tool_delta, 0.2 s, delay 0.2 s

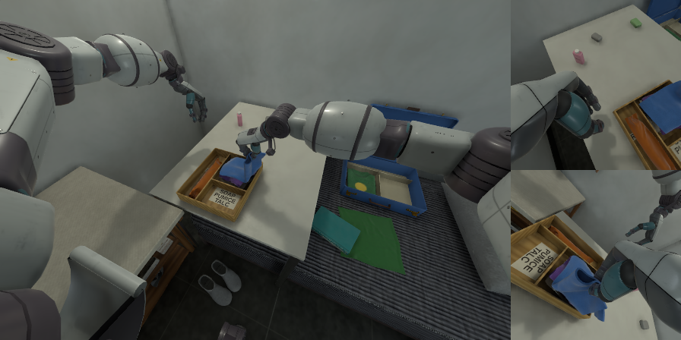R -22 509 535, 4 98 21, -92 -5 39, 0, tips 23 47 154, 25 68 155, 6 61 154. L -287 470 761, 7 85 -52, -49 -42 -76, 22, tips 21 -37 153, 30 -79 155, 6 -80 154. Base. Head 22 49. Camera 690, 0 75 66, 100 0 0

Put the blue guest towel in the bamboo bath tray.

R502537507515500495500t502531486i503478491m501491495 L500500500500500500499t500500500i500500500m500500500 B500500500
